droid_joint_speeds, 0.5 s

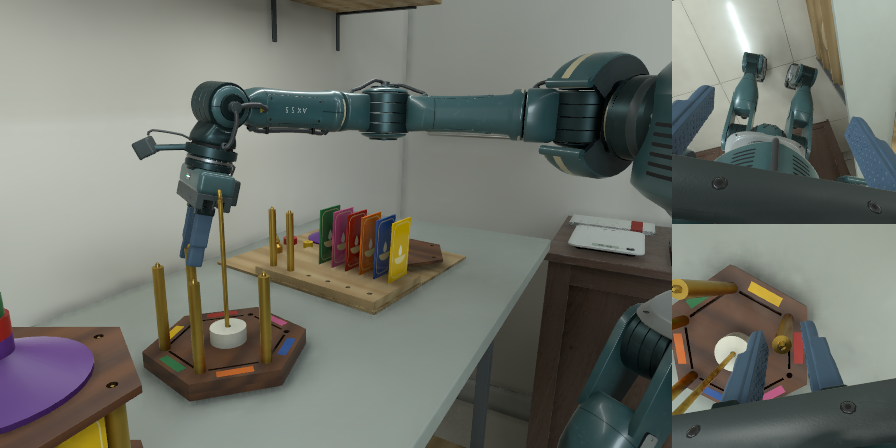R joints 89 52 -85 64 -95 79 13, 607 -415 127, 25 0 -97, 0 -100 0, 29. L joints 153 11 -112 77 -29 101 -121, 352 26 451, 0 0 -100, 0 -100 0, 110. Torso joints 379. Base. Camera 750 254 345, -47 -84 -26, -87 49 1

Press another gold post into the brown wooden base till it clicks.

[0.18, 0.23, 0.05, 0.28, -0.03, 0.25, 0.32, 0.74, 0.00, 0.00, 0.00, 0.00, 0.00, 0.00, 0.00, 0.00, 0.000, 0.000, 0.000, 0.000]
